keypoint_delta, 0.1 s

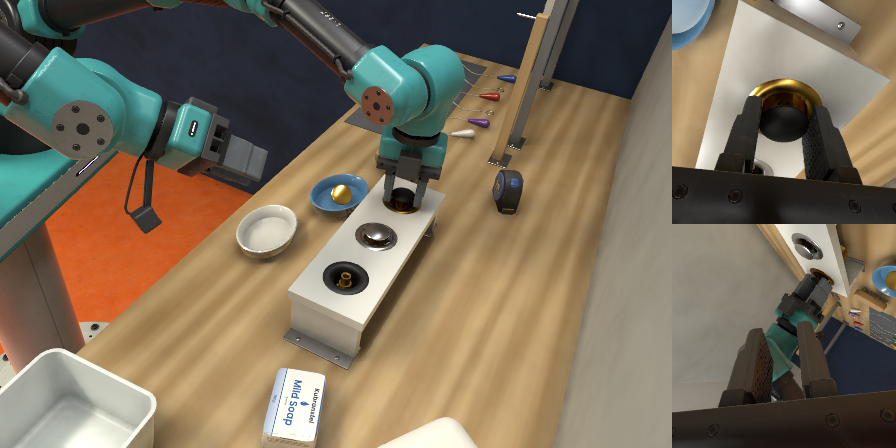R -74 387 561, 87 47 16, -47 66 59, 24. L 151 512 700, 0 100 0, 98 0 -22, 36. Camera 612, 5 64 76, 100 -8 0

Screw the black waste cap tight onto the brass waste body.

L500500500484500480516500519
